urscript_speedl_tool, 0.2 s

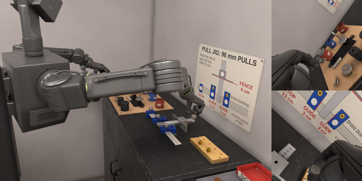R 268 444 956, 0 100 0, 95 0 30, 8, tips 13 24 104, 13 53 105, 5 38 53, -9 35 47, -18 35 43. L -196 400 1389, 19 94 28, -94 26 -23, 53, tips 12 -6 104, 20 -72 105, 5 -72 106, -8 -34 56, -18 -33 50. Base. Camera 561, 1 33 95, 100 -2 0

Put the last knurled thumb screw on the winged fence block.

speedl(in_tool([0.168, -0.039, 0.010, 0.00, 0.00, 0.00]), a=5) # right
rq_move(255) # right
set_thumb([0.000, 0.000, 0.000]) # right
set_index([0.000, 0.000, 0.000]) # right
set_middle([0.000, 0.000, 0.000]) # right
set_ring([0.000, 0.000, 0.000]) # right
set_little([0.000, 0.000, 0.000]) # right
speedl(in_tool([-0.002, 0.001, 0.001, 0.00, 0.00, 0.00]), a=5) # left
rq_move(86) # left
set_thumb([0.000, 0.000, 0.000]) # left
set_index([0.000, 0.000, 0.000]) # left
set_middle([0.000, 0.000, 0.000]) # left
set_ring([0.000, 0.000, 0.000]) # left
set_little([0.000, 0.000, 0.000]) # left
set_base([0.000, 0.000, 0.00])
